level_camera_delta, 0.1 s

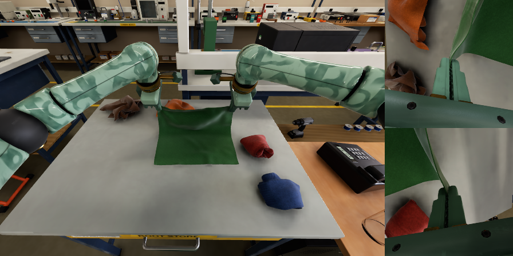R 152 324 458, 0 93 38, 0 -38 93, 2. L -128 319 461, 0 92 39, -1 39 -92, 2. Base. Head 0 43. Camera 1268, 0 68 73, 100 0 0

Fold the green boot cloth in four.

R501505483504500500498 L500505482503500500498
